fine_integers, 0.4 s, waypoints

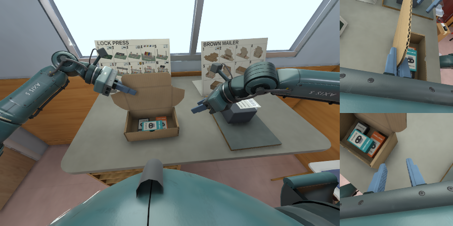R 418 -158 135, 43 45 -78, 71 -70 -1, 40. L 502 91 171, 0 -83 -56, -100 -1 0, 2. Base. Head -7 46. Camera 109 -10 435, 69 -8 -72, -12 -99 0
41843,-15793,13462,-25251,-10587,-8839,4031,50231,9080,17076,16364,-16200,8710,231,0,0,0,-1215,8010

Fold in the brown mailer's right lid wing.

44771,-16635,13453,-20577,-13116,-10157,4031,50232,9080,17087,16367,-16200,8705,47,-13,9,-1,-1211,8008
